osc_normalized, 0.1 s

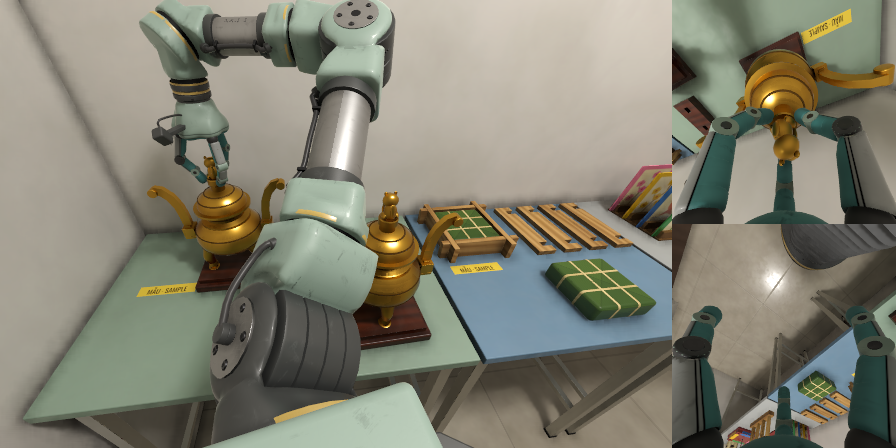R 451 -33 287, 0 0 -100, 0 100 0, 142, tips 0 -82 147, 71 41 147, -71 41 147. L -47 649 258, -3 5 -100, -100 4 3, 28, tips 0 22 147, 19 -11 147, -20 -10 147. Base. Head 74 37. Camera 49 86 519, 22 77 -60, 96 -28 0

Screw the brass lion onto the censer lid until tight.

[0.000, 0.000, 0.000, 0.000, 0.000, 0.000, -1.00, 0.000, 0.000, 0.000, 0.000, 0.000, 0.000, 0.000, 0.000, 0.000, -0.001, -0.003, 0.000, -0.001, -0.001, -0.316, 0.81, 0.000, 0.000, 0.000, 0.000, 0.000, 0.000, 0.006, -0.005, -0.006, 0.000, 0.000, 0.000, 0.000, 0.000]
